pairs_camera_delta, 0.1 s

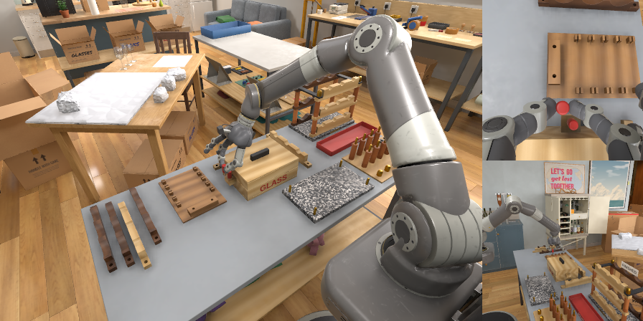R -59 16 992, -41 83 38, -51 -56 65, 14, tips 0 -20 176, 30 100 174, 0 17 178, -30 101 173. Base. Camera 784, -3 -79 -62

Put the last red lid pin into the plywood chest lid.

position x=+45 y=-34 z=+17 rotation rx=+0.0 ry=+1.5 rz=+0.5 grip=-14 thumb thumb_x=+0 thumb_y=+4 thumb_z=-1 index index_x=+0 index_y=-1 index_z=+0 middle middle_x=+0 middle_y=-7 middle_z=-2 ring ring_x=+0 ring_y=+0 ring_z=+0 | base forward=+0 left=+0 turn_left=+0.0
